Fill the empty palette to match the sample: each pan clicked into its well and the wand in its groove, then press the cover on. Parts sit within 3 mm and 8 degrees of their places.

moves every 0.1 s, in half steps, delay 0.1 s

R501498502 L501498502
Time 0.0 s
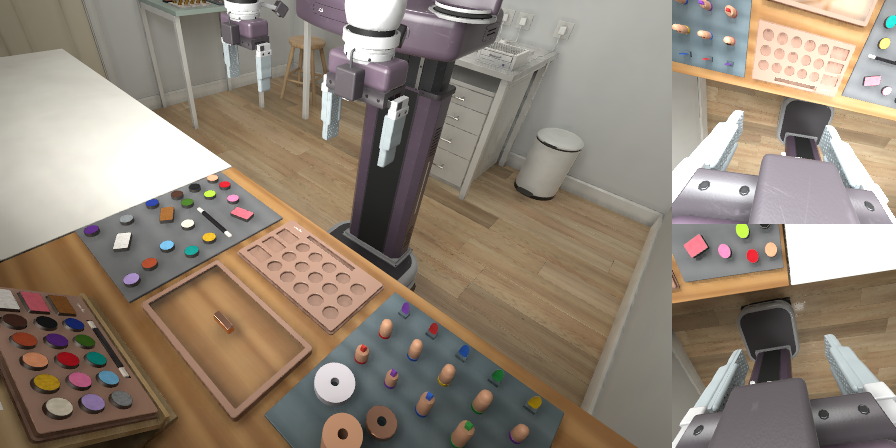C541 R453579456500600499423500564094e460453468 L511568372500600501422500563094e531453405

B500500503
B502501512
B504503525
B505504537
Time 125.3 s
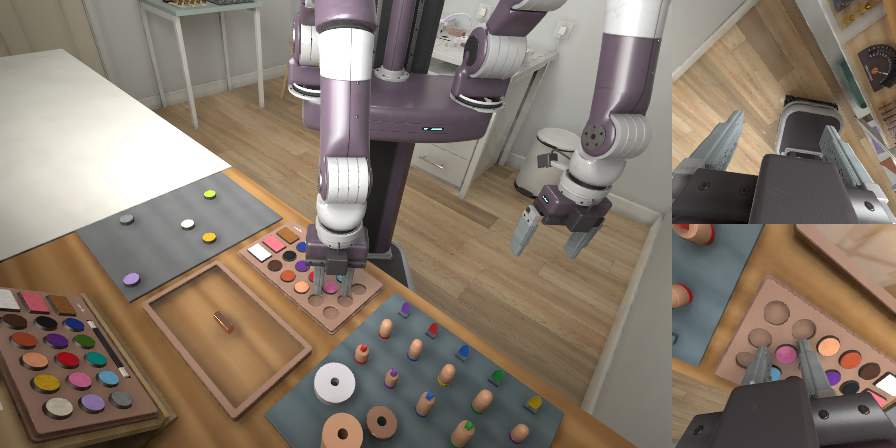C541 R506627353500600500400500497035e500514395 L602613372500600501400500495094e595498410

R530498511
R525508510
R511514506
R500510502
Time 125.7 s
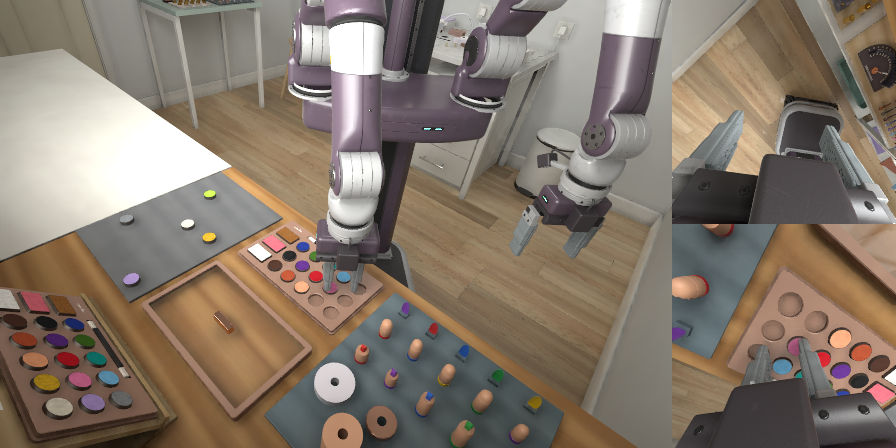C541 R510627355499600500400499497035e503514396 L602613372500600501400500495094e595498410

R498502502
R498490502
R496478501
R487466506
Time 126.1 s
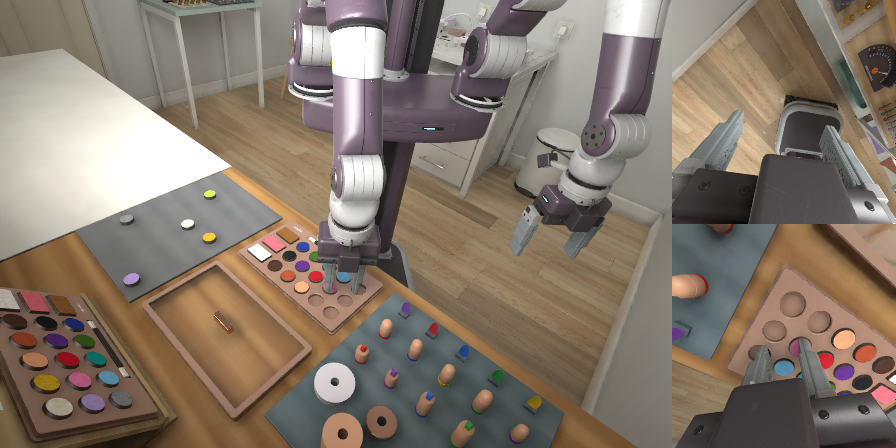C541 R511627355499600500400499497035e503514396 L602614372500600501400500495094e595498410

R471460513
R445462523
R423470531
R411476535
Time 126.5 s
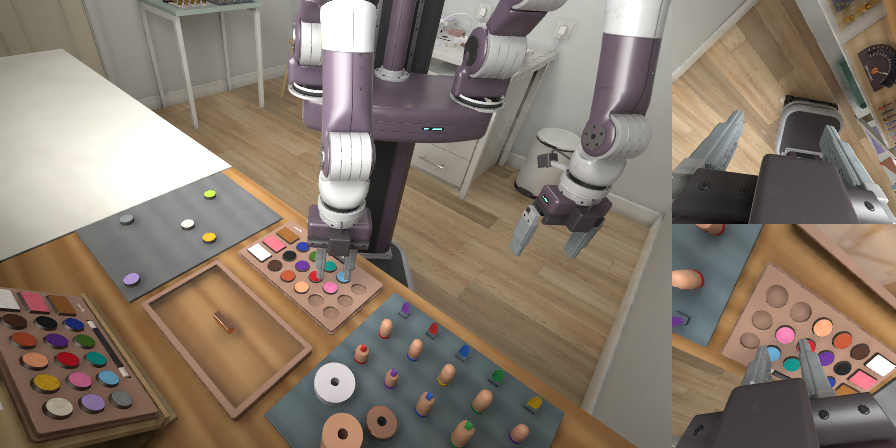C541 R505620357500600500400500497035e499507400 L602613372500600501400500495094e595498410

R408480537
R406484536500500500500
R406488536
R406492536
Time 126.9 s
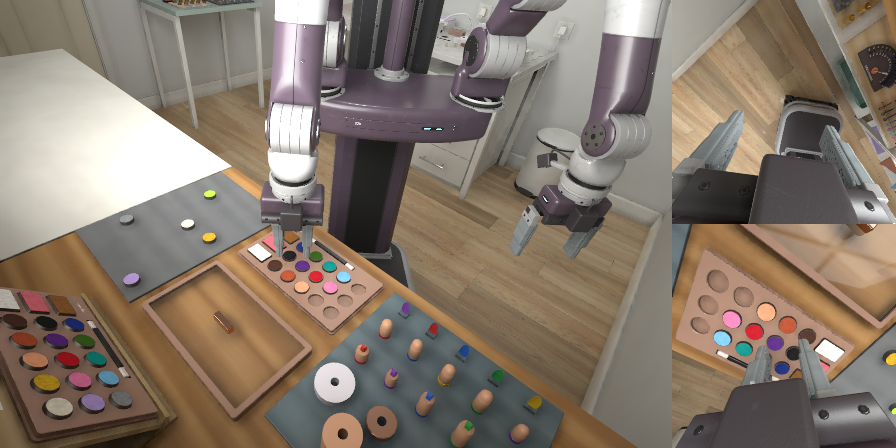C541 R486616364500600499400500497035e488502405 L602613372500600501400500495094e595498410

R406498536
R406502536
R406506538
R408510537
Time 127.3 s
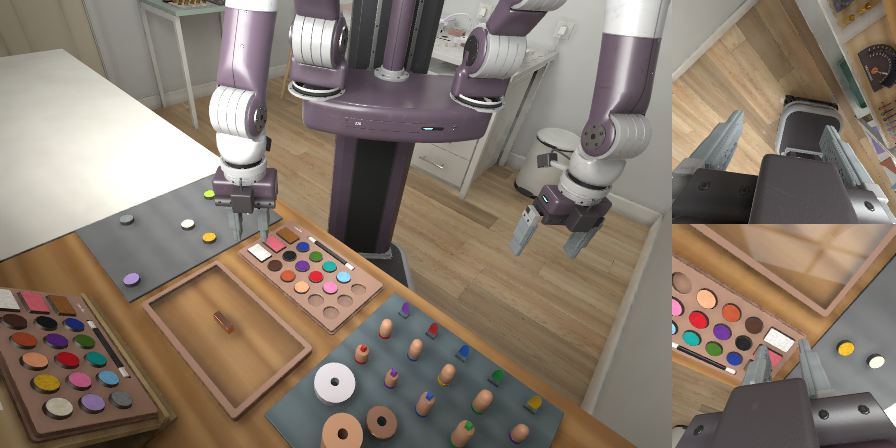C541 R466615371501600499400501497035e476500409 L602613372500600501400500495094e595498410

R410514537
R428518530
R448520521
R472514511
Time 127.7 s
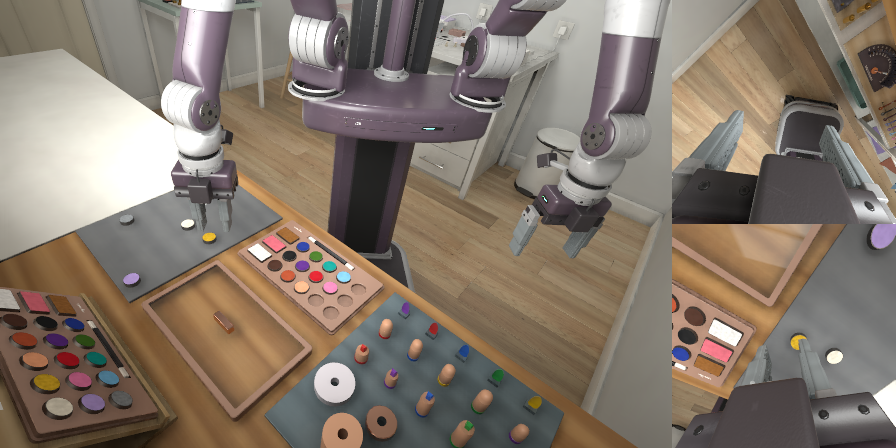C541 R448618378501600499400501497035e466502411 L602613372500600501400500495094e595498410

hold
R500498502
hold
R502502502
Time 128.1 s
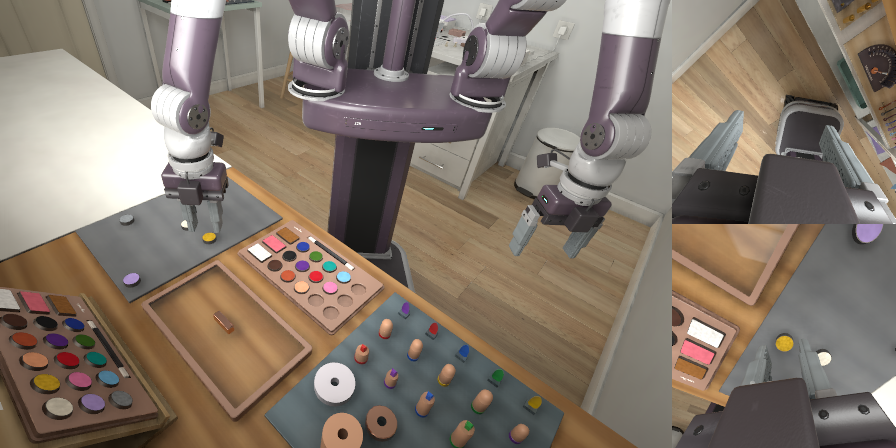C541 R445620379500600500400500497035e463503411 L602613372500600501400500495094e595498410

R502518502
R502536502
R500536502
R500526502
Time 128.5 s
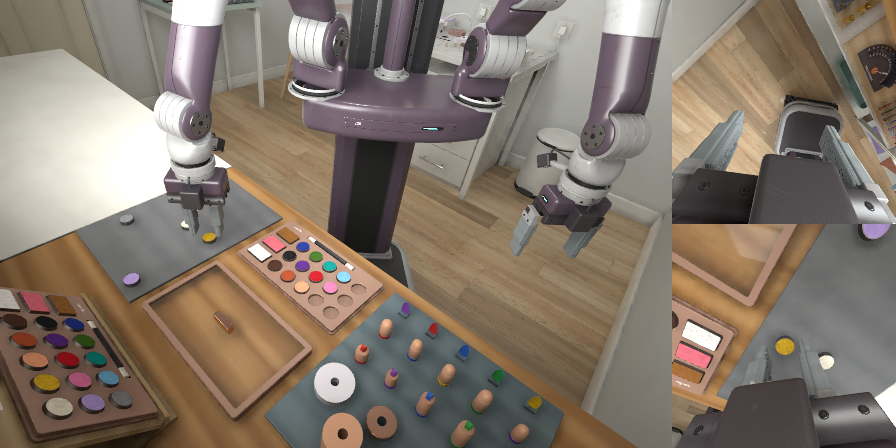C541 R445624379500600500400500497035e462506410 L602613372500600501400500495094e595498410

hold
R502502502
hold
hold
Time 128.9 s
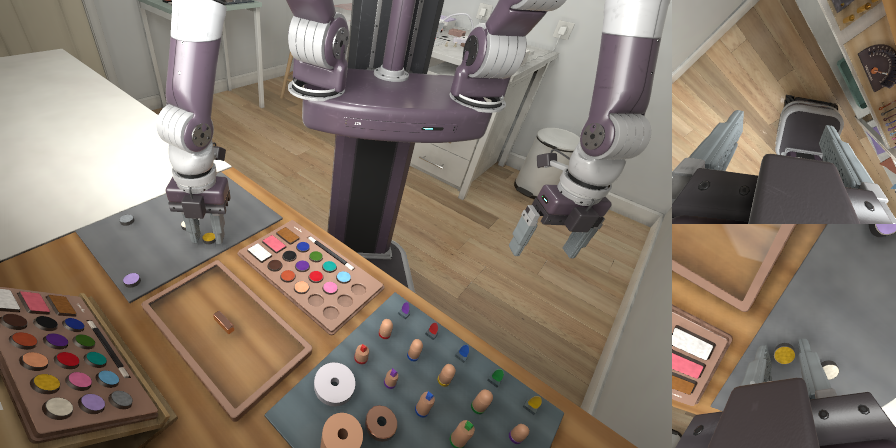C541 R445627379500600500400500497035e461509408 L602613372500600501400500495094e595498410

R500498502500500500465
hold
hold
hold
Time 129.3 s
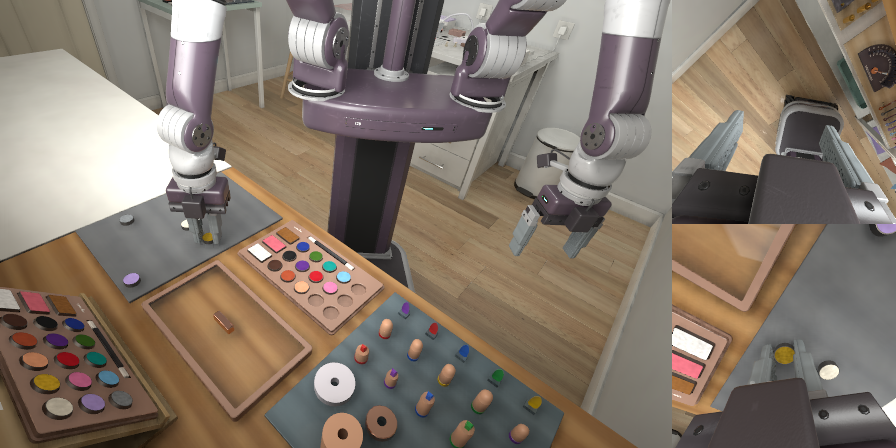C541 R445627380500600500400500497024e461509408 L602613372500600501400500495094e595498410

R502496500
R502488500
R504478501
R513468494
R527462484
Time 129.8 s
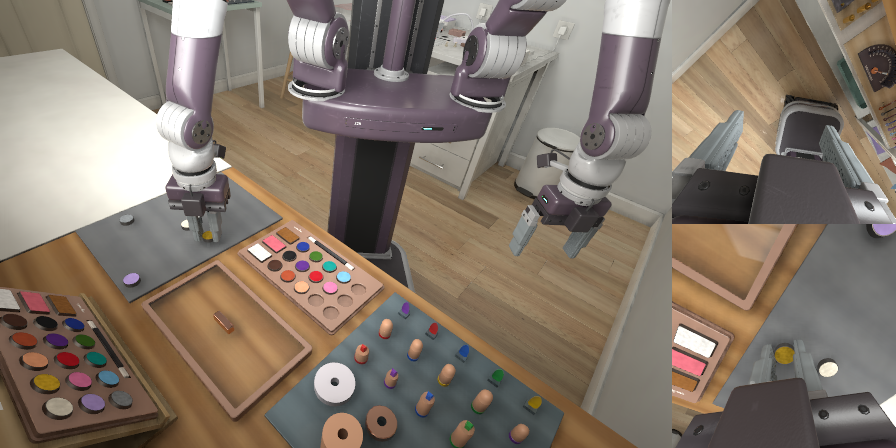C541 R445626379500600500400500497024e462507409 L602613372500600501400500495094e595498410

R554464471
R577470457
R588476449
R591482445
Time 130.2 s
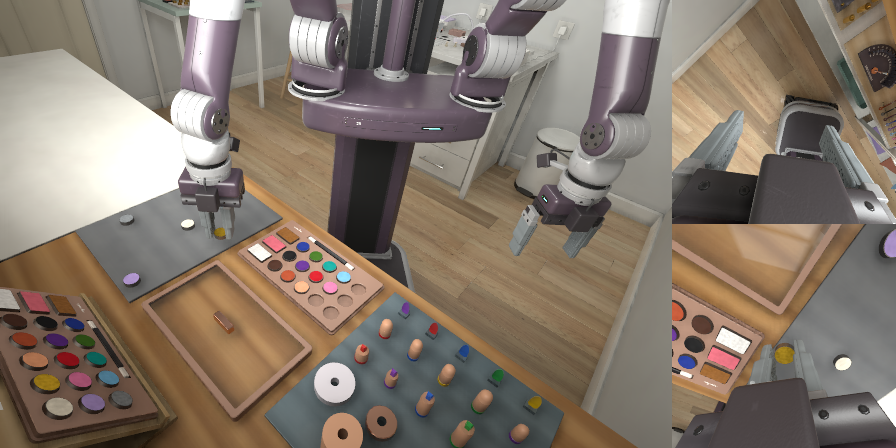C541 R455619373499600500400499497024e470503408 L602613372500600501400500495094e595498410

R593486445
R591492447
R591498447
R593502445
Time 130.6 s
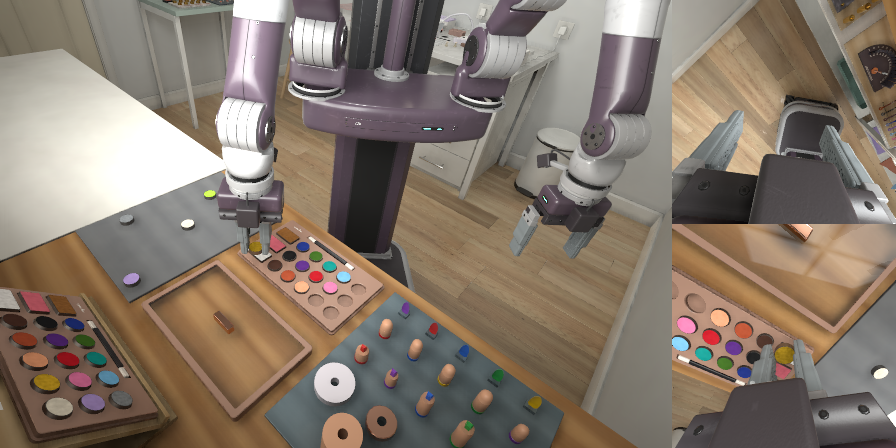C541 R474616362499600500400499497024e482503404 L602613372500600501400500495094e595498410

R593508445
R591514447
R572518458
R550520470
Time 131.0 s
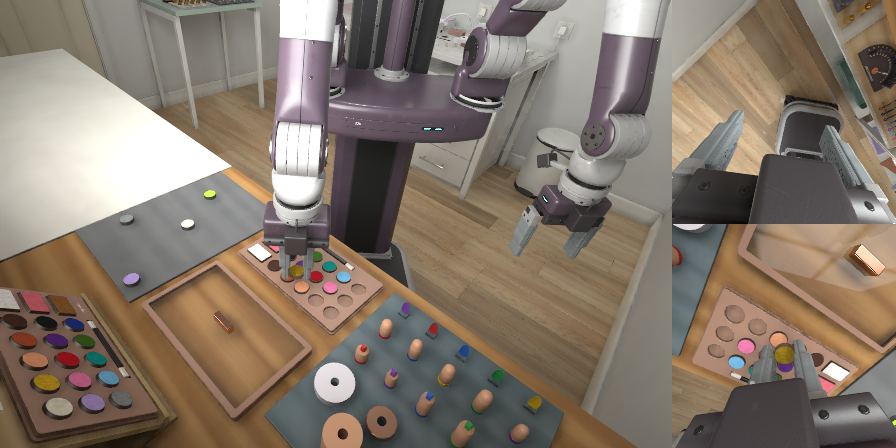C541 R493617351499600501400499497024e492509397 L602613372500600501400500495094e595498410

R527514486
hold
hold
hold
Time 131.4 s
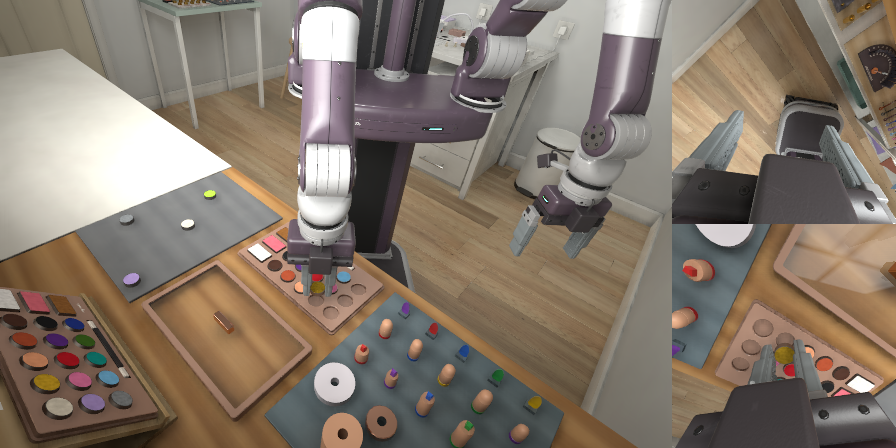C541 R500620347500600500400500497024e496513395 L602613372500600501400500495094e595498410

R498518500
R500534500
R500534500
R500522502
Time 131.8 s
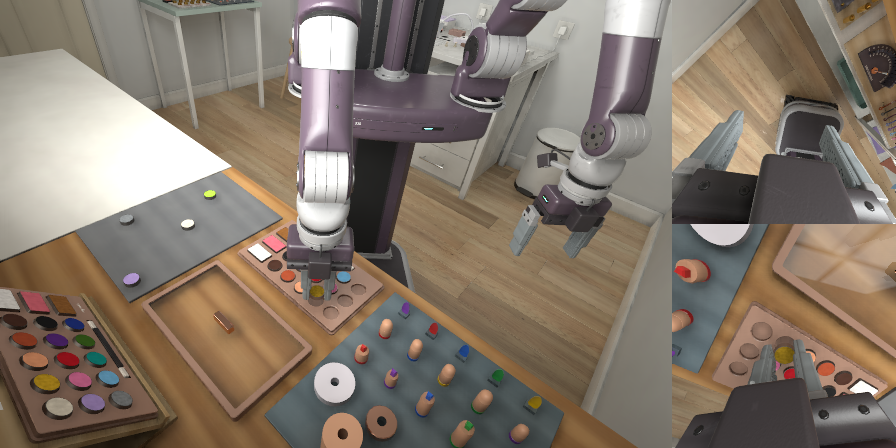C541 R500624347500600500400500497024e496515393 L602613372500600501400500495094e595498410

R500516502
R500512502
R500508502
hold
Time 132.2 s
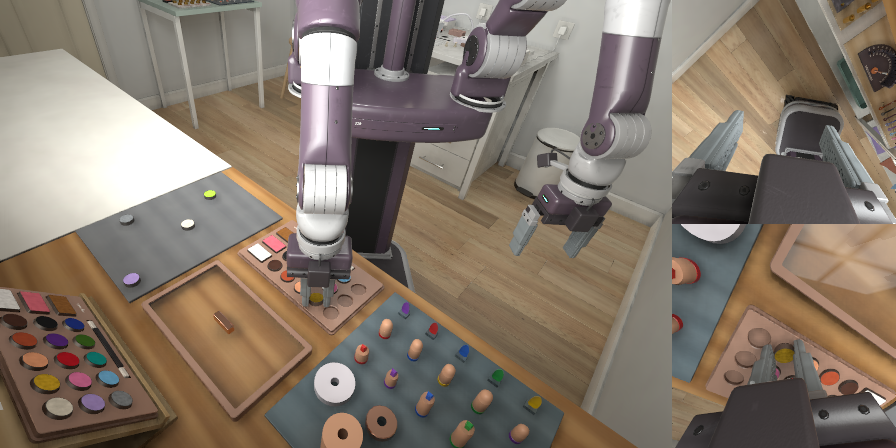C541 R500628347500600500400500497024e496518392 L602613372500600501400500495094e595498410

hold
hold
R502500502
R501496504
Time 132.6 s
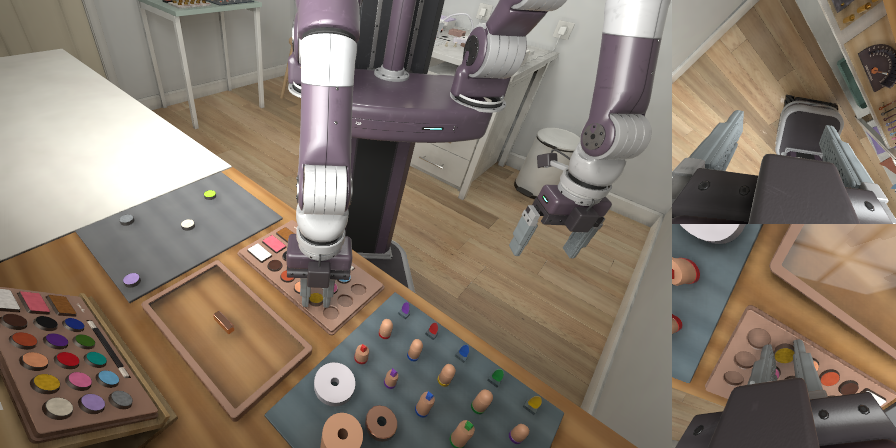C541 R500628347500600500400500497024e496518392 L602613372500600501400500495094e595498410

hold
R501496506
R501498506
R501502504
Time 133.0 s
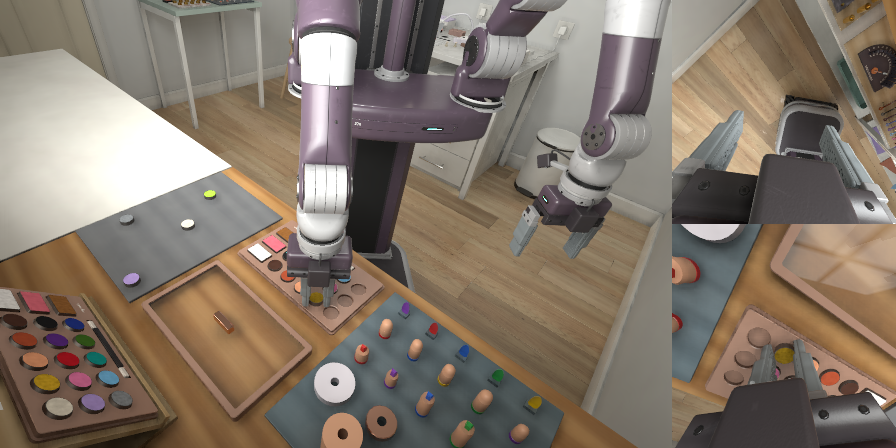C541 R500628347500600499400500497024e496517392 L602613372500600501400500495094e595498410

R500504502
R500506502
hold
hold
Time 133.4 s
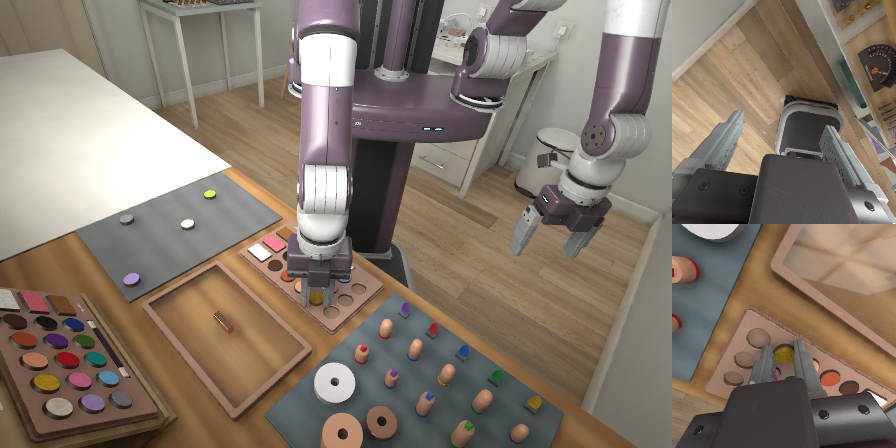C541 R500628347500600500400500497024e496518392 L602613372500600501400500495094e595498410

R500500502500500500514
R500498502500500500511
R500496502
R500494502
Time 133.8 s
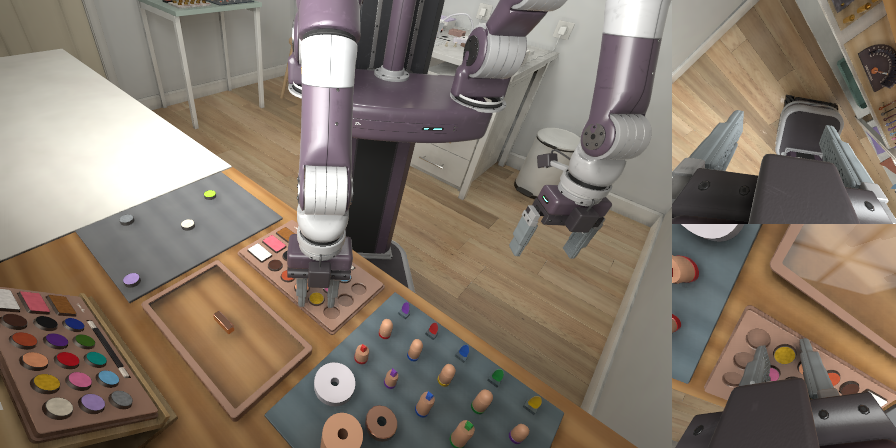C541 R500628347500600500400500496036e496518392 L602614372500600501400500495094e595498410

R500488502
R498484502
R484488501
R469498503
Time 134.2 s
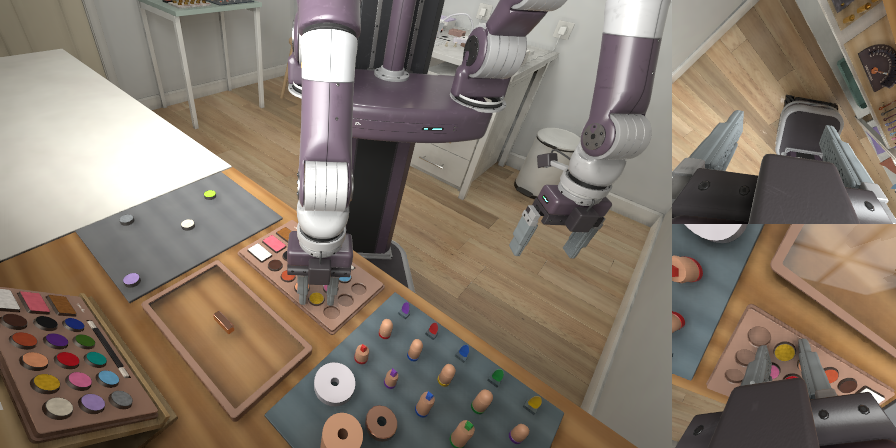C541 R500626347500600500400500497035e496516393 L602613372500600501400500495094e595498410

R475508504
R487514502
hold
hold
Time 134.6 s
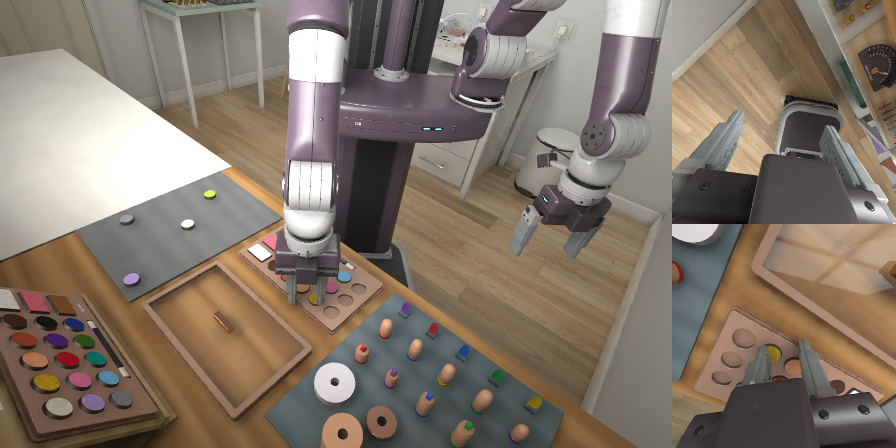C541 R495627347500600500400500496035e494517392 L602613372500600501400500495094e595498410

R500492502
R498478502
R486468508
R469464517
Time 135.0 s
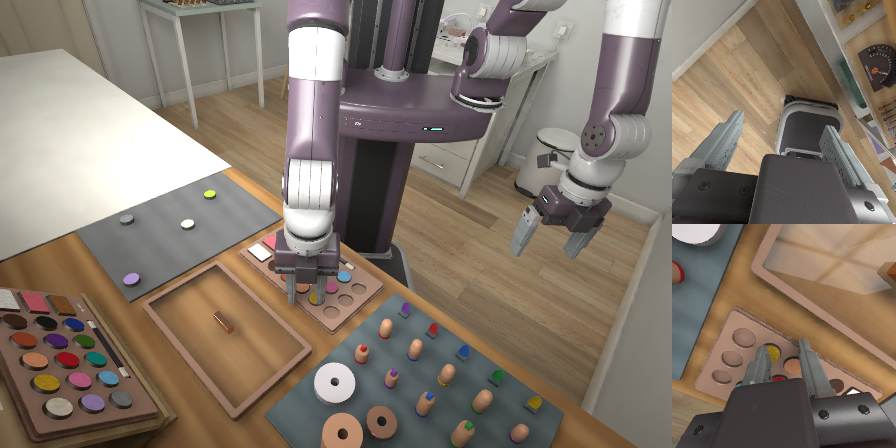C541 R495626347500600500400500496035e494516393 L602614372500600501400500495094e595498410

R440468530
R414472540
R400478547
R398480549
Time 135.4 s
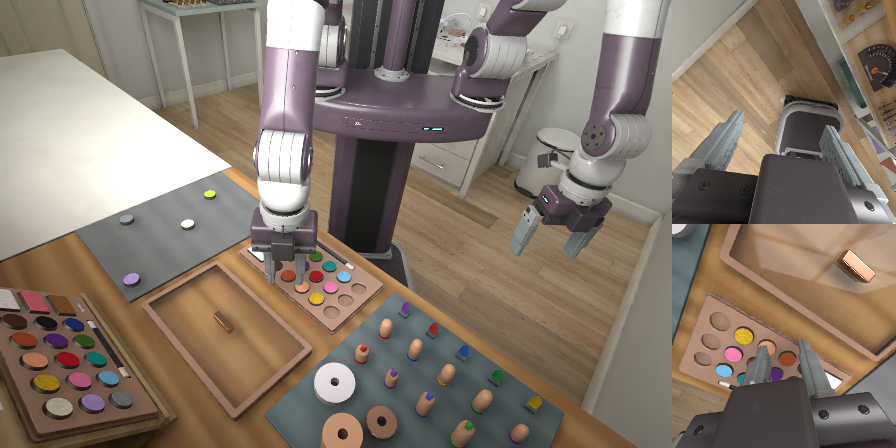C541 R484619352500600499400500496035e487509398 L602613372500600501400500495094e595498410

R396482549
R398486549502500500500
R396490549
R396492549
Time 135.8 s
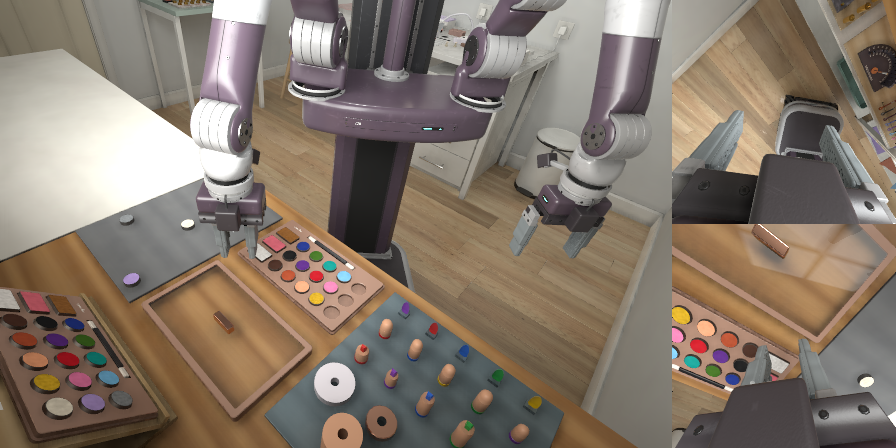C541 R463616362501600499400501497035e475504404 L602613372500600501400500495094e595498410

R396494551
R396496551
R396500549
R396504549
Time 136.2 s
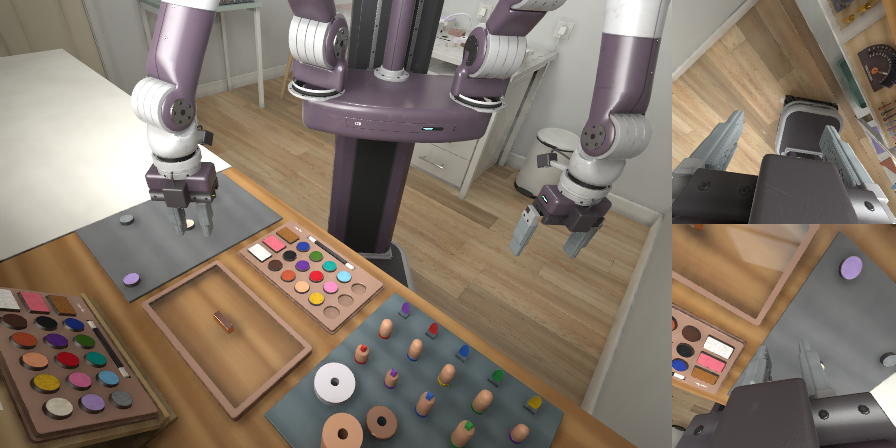C541 R441615372501600499400501496035e462503410 L602613372500600501400500495094e595498410

R396506549
R398508549
R396508549
R398512547500500502500
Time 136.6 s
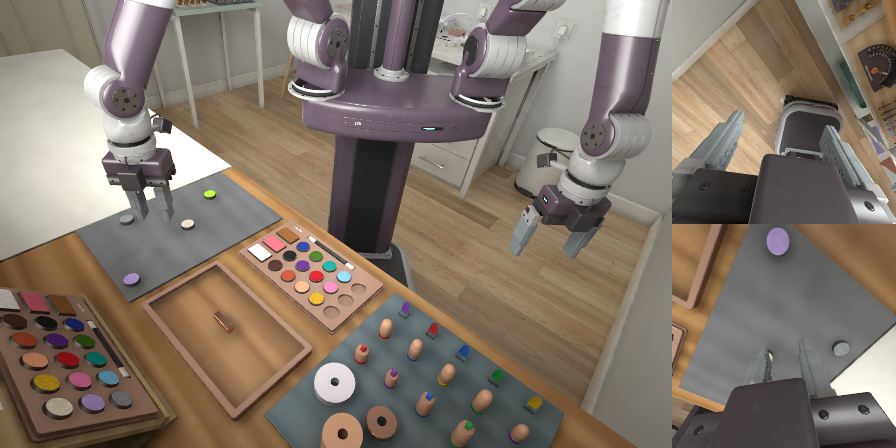C541 R419616381501600500400501496035e450507415 L602613372500600501400500495094e595498410

R418516538
R440516528
R469510517
hold
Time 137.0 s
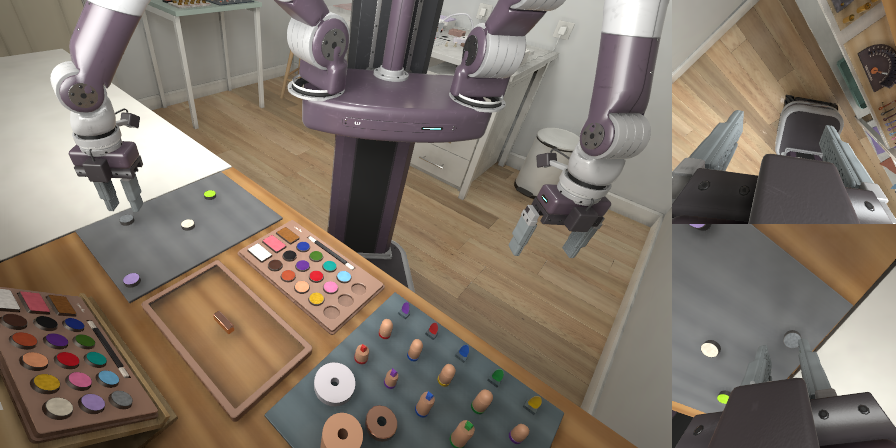C541 R402619389501600500400501496035e440512420 L602613372500600501400500495094e595498410

R500498502
hold
R502502502
R502518502
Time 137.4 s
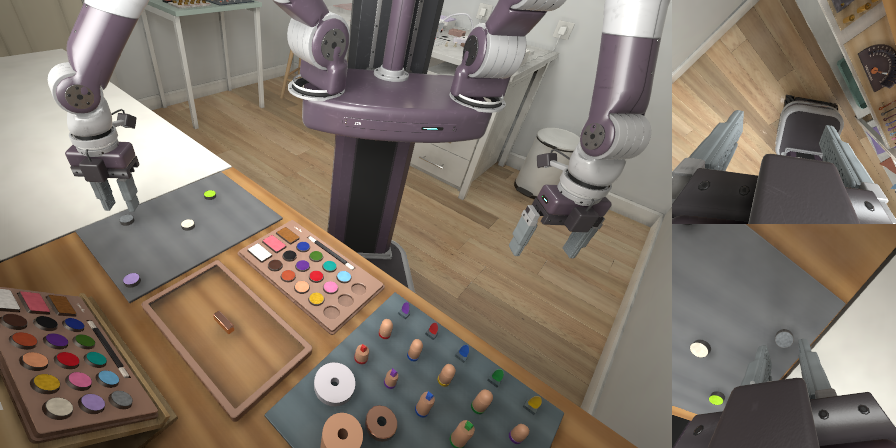C541 R401620390500600500400500496035e439513420 L602613372500600501400500495094e595498410

R500534502
R502536500
R502526500
R502512502
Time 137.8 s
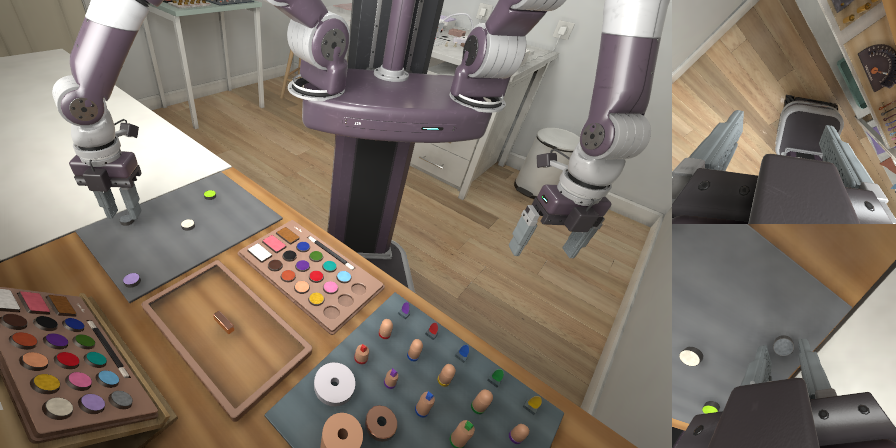C541 R400626390500600500400500496035e438517419 L602613372500600501400500495094e595498410

hold
hold
hold
R502496500500500500465
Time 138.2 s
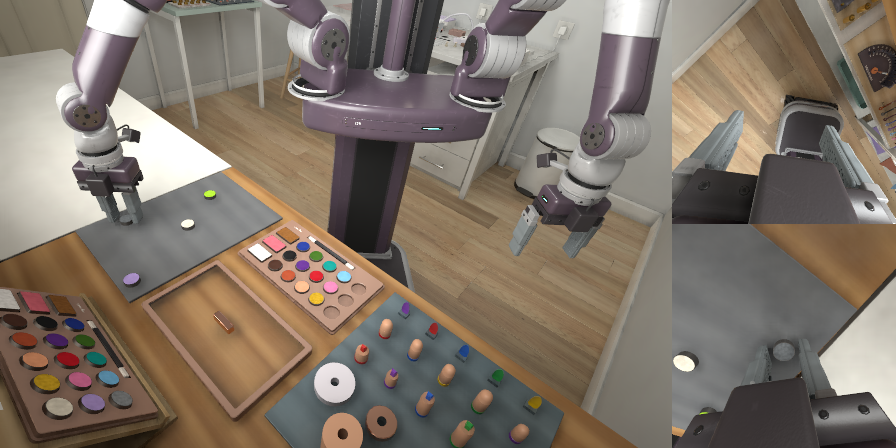C541 R400628390500600500400500497035e437518418 L602613372500600501400500495094e595498410

hold
hold
R502498502
R502496502
R502488502
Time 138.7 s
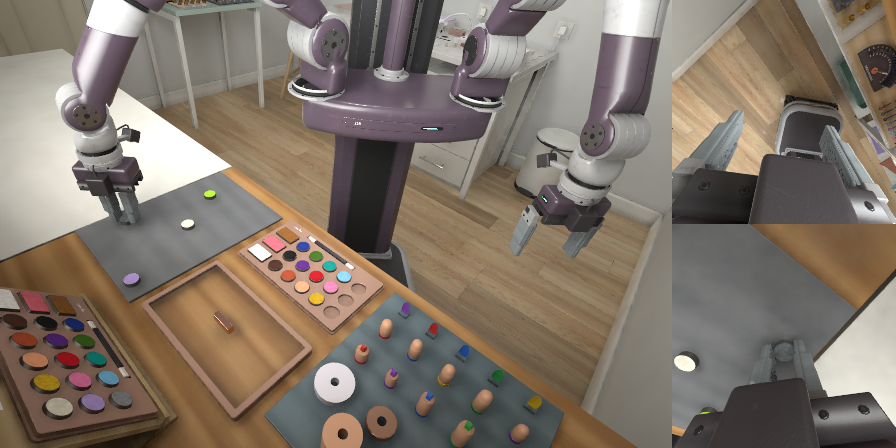C541 R401627390500600500400500496024e437518418 L602613372500600501400500495094e595498410

R504478501
R515472497500498500500
R534472492500496500500
R564474485500496500500
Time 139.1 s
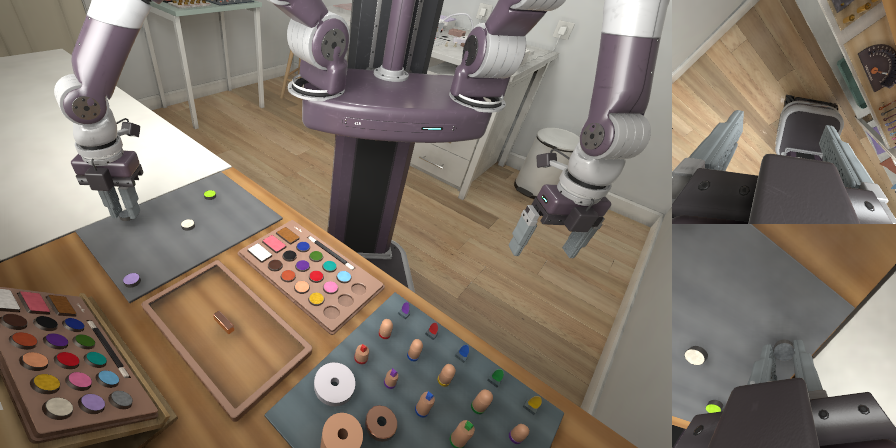C541 R402623389500600500400500496024e439515419 L602613372500600501400500495094e595498410

R589476477500496500500
R605478472500494498500
R607480470500494498500
R607484470500496498500
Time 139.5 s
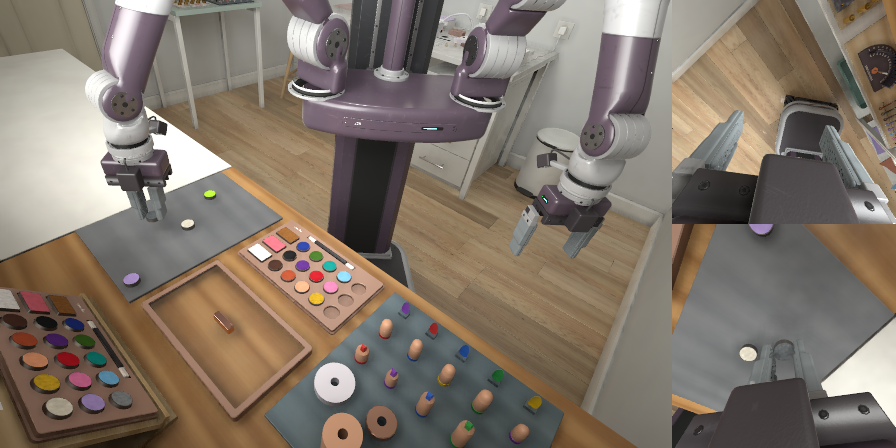C541 R421619384499600500400499492024e449508416 L602613372500600501400500495094e595498410

R607486470500496498500
R606488472500494498500
R604488472498494498500
R607490470498494498500
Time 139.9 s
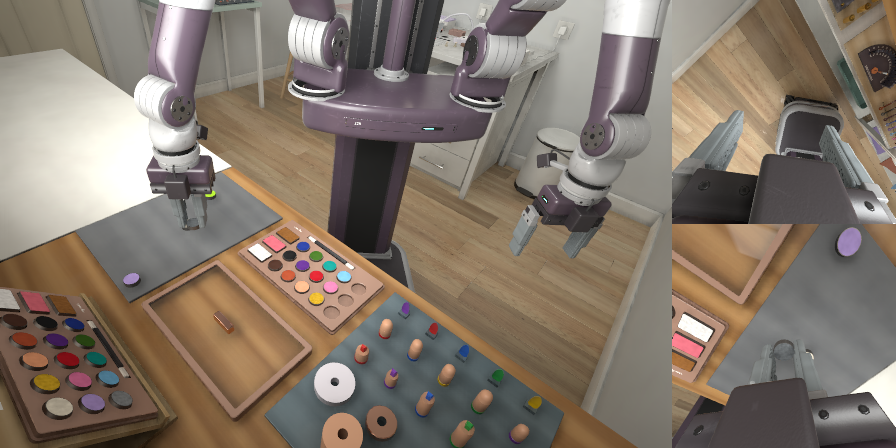C541 R442617378499600500401499489024e462503413 L602613372500600501400500495094e595498410

R607494470500494498500
R609496470500494498500
R607498470
R607500470498496498500
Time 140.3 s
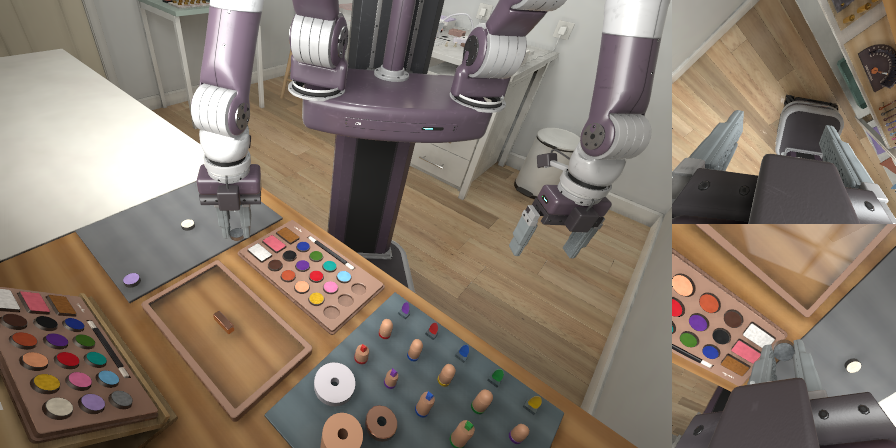C541 R464615371499600500401499485024e474501409 L602613372500600501400500495094e595498410

R607500470498494498500
R607502468498494498500
R607504468500494498500
R605506470500494498500
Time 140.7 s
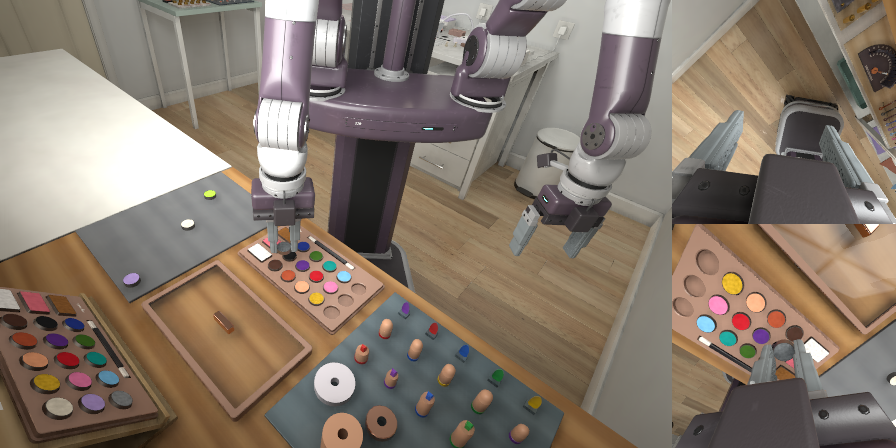C541 R486616365499600500402499482024e487501406 L602613372500600501400500495094e595498410

R607508470498494500500
R605510470498496498500
R603512471498496498500
R583514476498494498500
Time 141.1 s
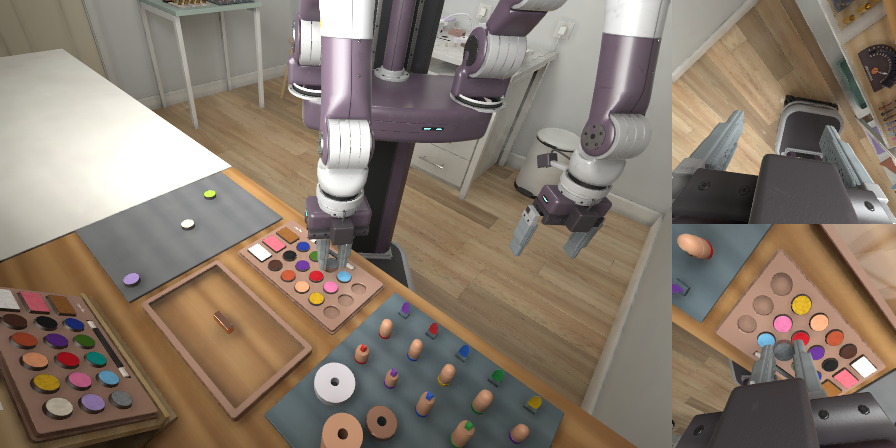C541 R508618359499600500402499478024e500505402 L602613372500600501400500495094e595498410

R560514482
R532508489
hold
hold
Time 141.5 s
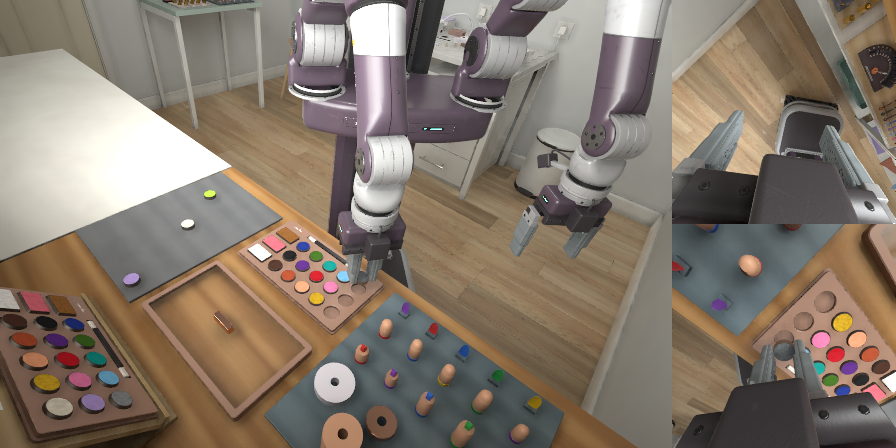C541 R519620355500600500403500476024e507510399 L602613372500600501400500495094e595498410

hold
R500500502
hold
R500500502
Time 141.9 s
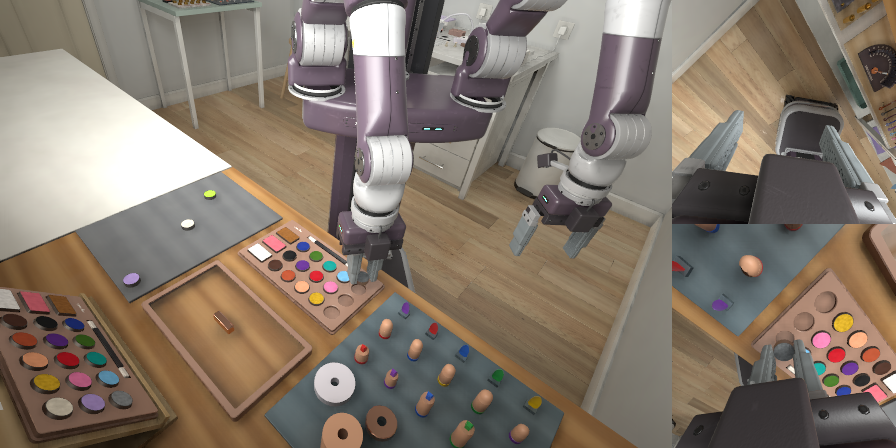C541 R519620355500600500403500476024e507510399 L602613372500600501400500495094e595498410

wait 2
R497518504
R499534504
R500532502
R500522502
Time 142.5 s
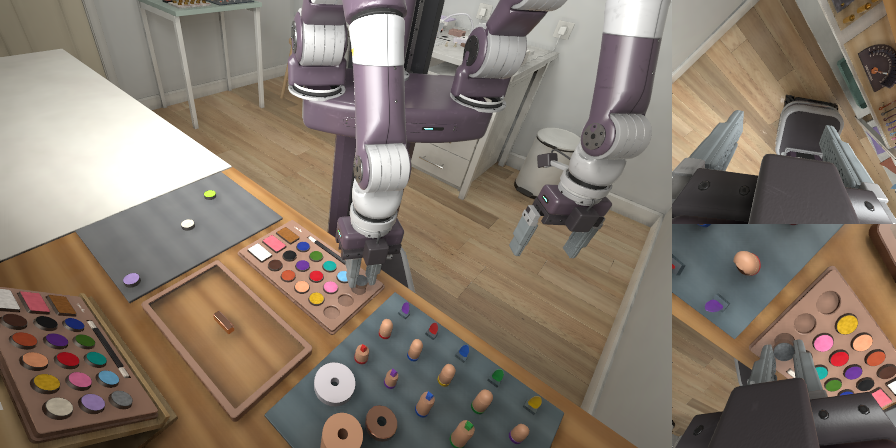C541 R519623356500600500403500476024e508513398 L602613372500600501400500495094e595498410

R500514502
R500512502
R500512502
hold
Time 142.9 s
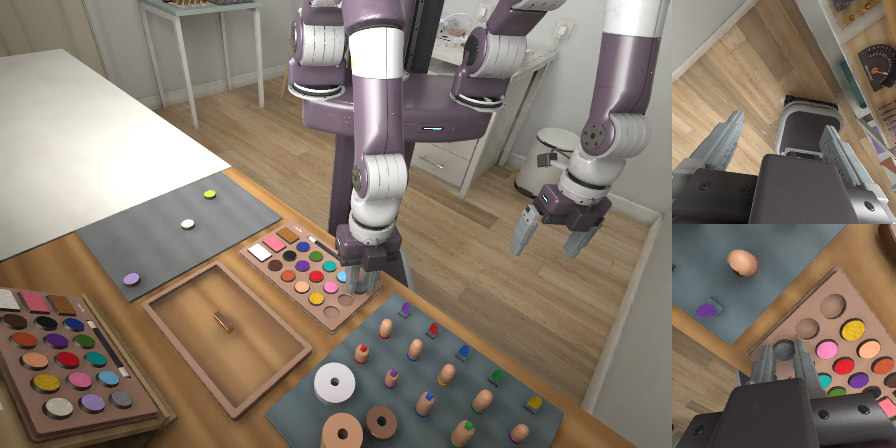C541 R519627356500600499403500476024e508515397 L602613372500600501400500495094e595498410

hold
hold
R500500502500500500514
R502498502500500500511
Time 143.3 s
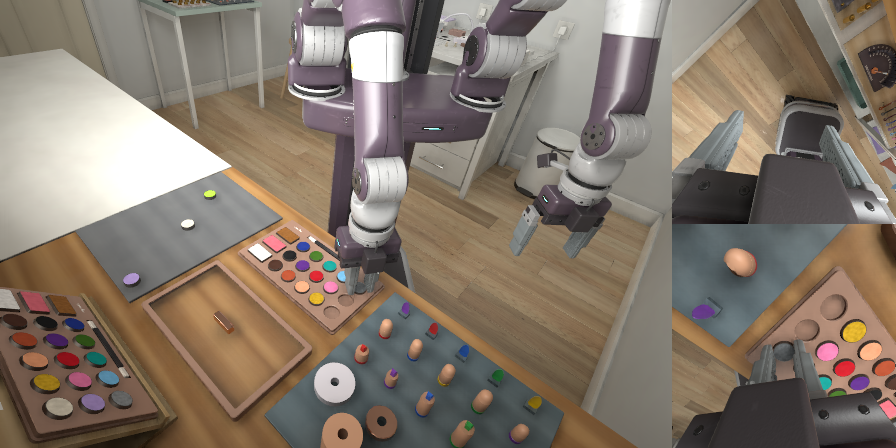C541 R519628356500600500403500476024e508515396 L602613372500600501400500495094e595498410

hold
R500496502
R498488502
R502482502
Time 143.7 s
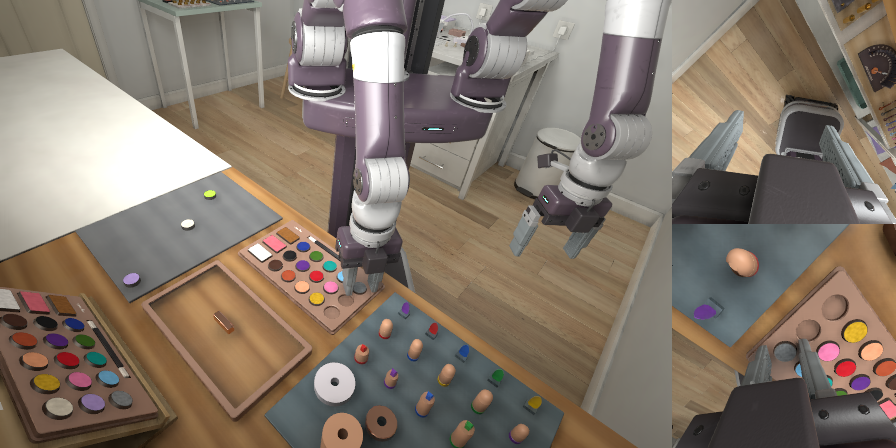C541 R519628356500600500403500476035e508515396 L602613372500600501400500495094e595498410

R515486509
R526496513
R521508510
R509514506
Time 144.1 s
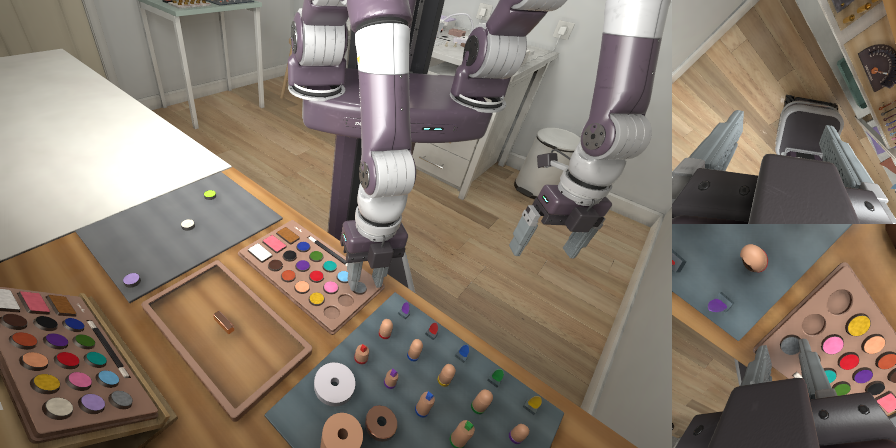C541 R521626357500600500403500476035e510514398 L602613372500600501400500495094e595498410

R502510502
hold
R498492502
R496480501
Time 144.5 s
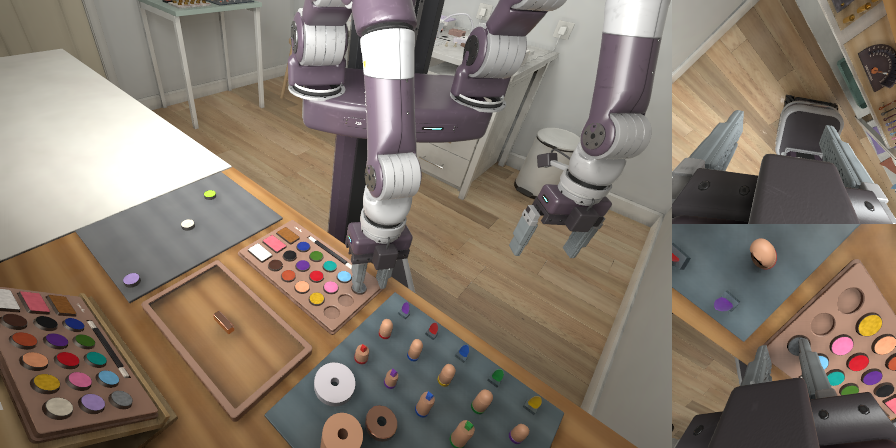C541 R523627357499600499403499476035e511515398 L602613372500600501400500495094e595498410

R484468501
R465464500500502498500
R433468498500506500500
R405474495500506500500
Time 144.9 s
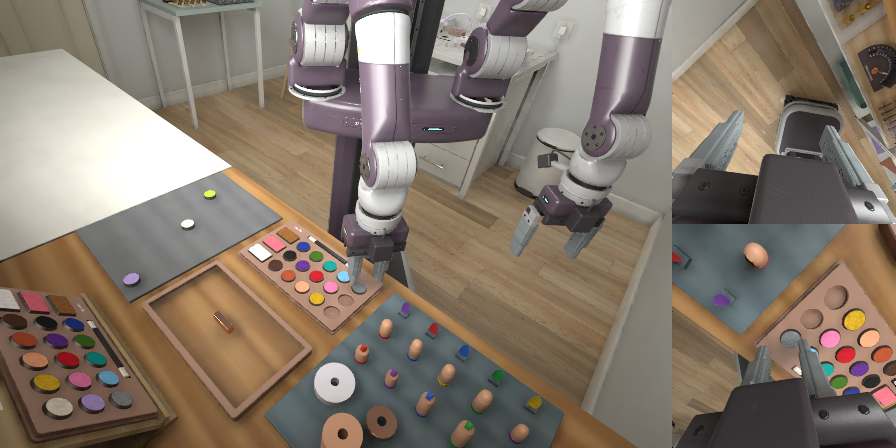C541 R520622357500600500403500476035e508510399 L602613372500600501400500495094e595498410

R389478495500506500500
R385478494500506500500
R387482496502506502500
R387486496502506502500
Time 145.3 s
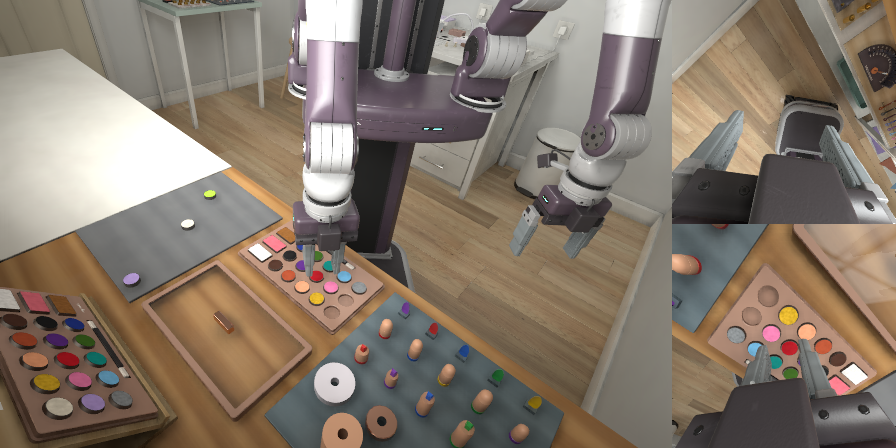C541 R498617356501600499402501481035e495506400 L602613372500600501400500495094e595498410

R385490494500506502500
R383492494500506502500
R383494494500506502500
R385496494500506502500
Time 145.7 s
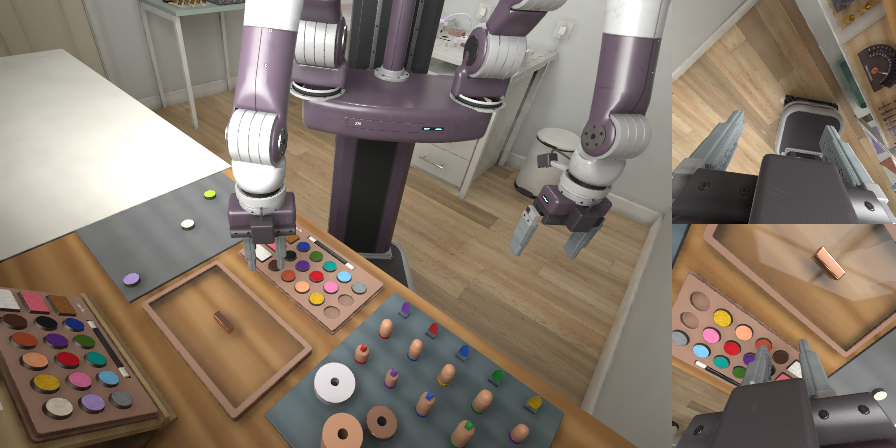C541 R475615354501600500401501485035e482506401 L602613372500600501400500495094e595498410

R387500494500506502500
R385502494500506502500
R385506494500506502500
R385508494500508502500
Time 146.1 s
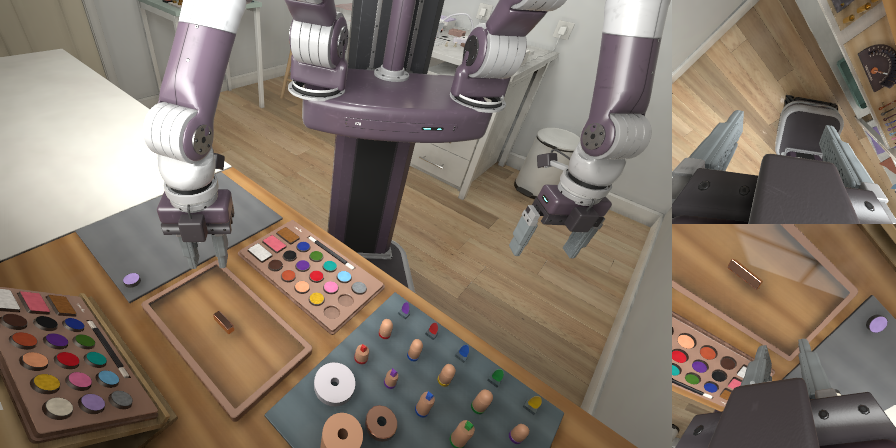C541 R451615353501600500401501489035e469510400 L602613372500600501400500495094e595498410

R387510494500508502500
R389512495500506502500
R411516497500504502500
R438518497500504502500
